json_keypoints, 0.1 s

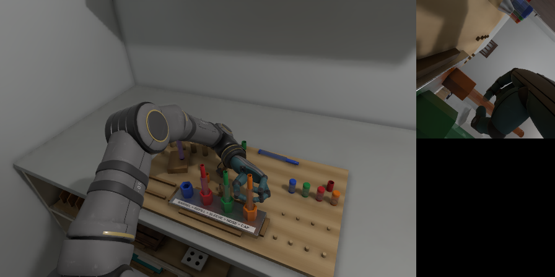R 391 -83 889, -96 -24 -12, 24 -97 2, 4, tips 15 26 90, 15 49 91, 5 37 54. Base. Camera 23 -215 1354, 69 42 -59, 46 -89 -9
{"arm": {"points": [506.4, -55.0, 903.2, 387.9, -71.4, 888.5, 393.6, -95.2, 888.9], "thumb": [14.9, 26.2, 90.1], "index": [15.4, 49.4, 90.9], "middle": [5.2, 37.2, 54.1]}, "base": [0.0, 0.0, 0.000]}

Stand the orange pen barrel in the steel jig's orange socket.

{"arm": {"points": [506.5, -55.4, 895.1, 388.5, -74.0, 880.2, 393.2, -93.4, 880.5], "thumb": [15.5, 30.7, 88.3], "index": [15.9, 46.3, 89.7], "middle": [5.2, 37.2, 54.0]}}
